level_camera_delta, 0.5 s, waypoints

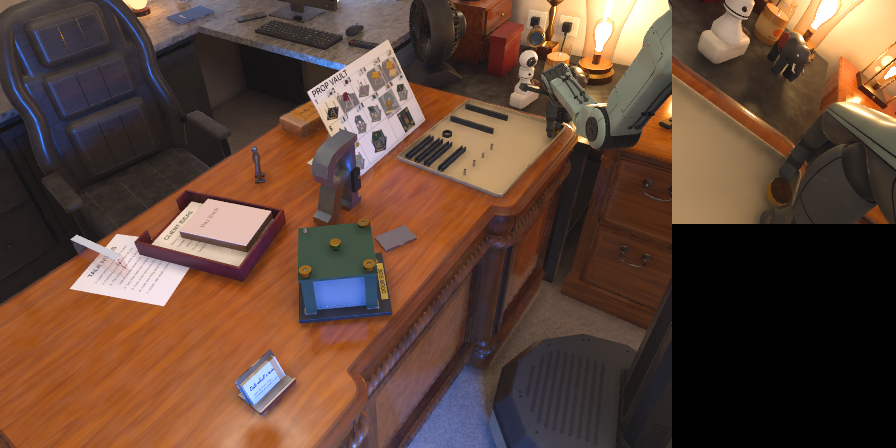R 631 960 1536, 0 100 0, 64 0 76, 21, tips 19 28 149, 20 84 150, 8 52 90, -13 48 80. Base. Camera 983, -5 65 76, 100 8 0

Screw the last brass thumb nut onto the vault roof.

R500500500500500500488t500509500i501492501m500500500r500499500 B500500500
